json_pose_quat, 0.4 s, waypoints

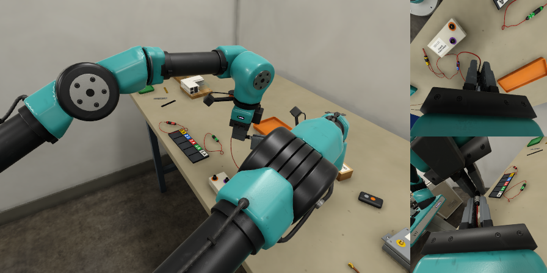R 742 -174 133, -21 98 -1, 94 20 -28, 9. L 735 -126 151, -2 14 -99, 98 22 1, 11. Camera 165 -393 600, 67 45 -59, 54 -84 -4
{"right": {"position": [0.742, -0.174, 0.133], "rotation": [0.603, -0.520, -0.486, -0.360], "gripper": 0.009}, "left": {"position": [0.735, -0.126, 0.151], "rotation": [0.052, -0.624, -0.778, -0.046], "gripper": 0.011}}

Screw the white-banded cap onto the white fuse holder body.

{"right": {"position": [0.736, -0.175, 0.139], "rotation": [0.699, -0.675, -0.226, -0.072], "gripper": 0.000}, "left": {"position": [0.735, -0.126, 0.152], "rotation": [0.052, -0.623, -0.779, -0.046], "gripper": 0.000}}
